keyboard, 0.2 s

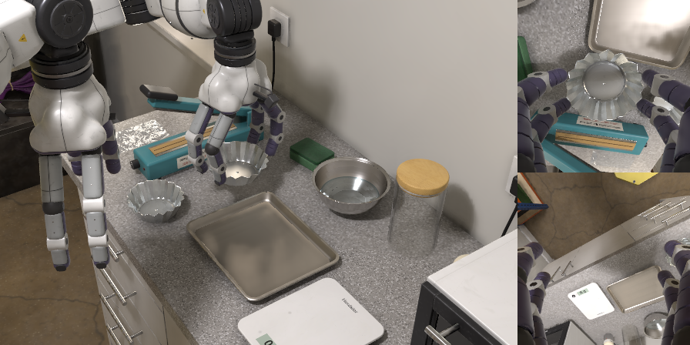R -280 716 876, 0 100 0, -9 0 100, 202, tips 29 -117 235, 29 116 235, -29 116 235, -29 -116 235. L -54 889 1260, -1 100 -1, -71 -1 -70, 126, tips 29 77 234, 29 -74 235, -29 -75 234, -29 76 234. Camera 987, 0 60 80, 100 1 0

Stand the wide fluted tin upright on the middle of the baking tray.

L> d11 r12 s42 x15
